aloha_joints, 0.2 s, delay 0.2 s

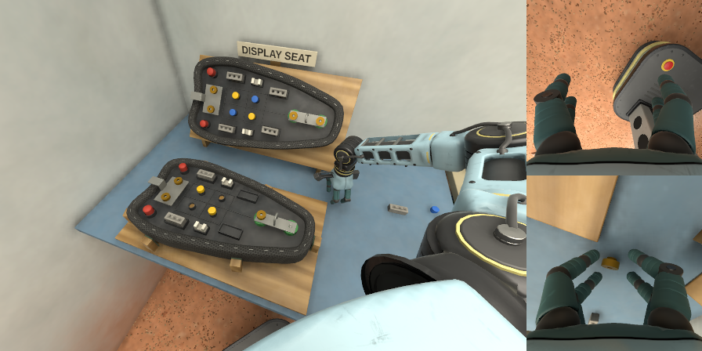R joints 71 78 -107 89 -99 57 -139, 385 -486 808, -4 -7 -100, 90 -43 0, 37, tips 18 -27 131, 19 26 131, -19 27 131, -19 -26 131. L joints -21 28 -41 51 -163 18 -30, 64 318 485, 0 0 -100, 48 -88 0, 112, tips 19 66 131, 19 -66 131, -19 -66 131, -19 66 131. Torso joints 756. Base. Head -29 50. Camera 119 -38 1452, 56 -31 -77, -48 -88 0
[-0.367, 0.486, -0.717, 0.899, -2.839, 0.318, -0.523, 1.00, 0.019, 0.066, 0.131, 0.019, -0.066, 0.131, -0.019, -0.066, 0.131, -0.019, 0.066, 0.131, 1.231, 1.358, -1.865, 1.553, -1.721, 0.998, -2.419, 0.33, 0.018, -0.027, 0.131, 0.019, 0.026, 0.131, -0.019, 0.027, 0.131, -0.019, -0.026, 0.131, 0.756, 0.000, 0.000, 0.000, -0.501, 0.872]

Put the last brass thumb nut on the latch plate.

[-0.367, 0.486, -0.717, 0.899, -2.839, 0.319, -0.522, 1.00, 0.019, 0.066, 0.131, 0.019, -0.066, 0.131, -0.019, -0.066, 0.131, -0.019, 0.066, 0.131, 1.286, 1.427, -1.818, 1.639, -1.727, 1.101, -2.419, 0.35, 0.018, -0.028, 0.131, 0.019, 0.028, 0.132, -0.019, 0.028, 0.131, -0.019, -0.028, 0.131, 0.756, 0.000, 0.000, 0.000, -0.501, 0.872]
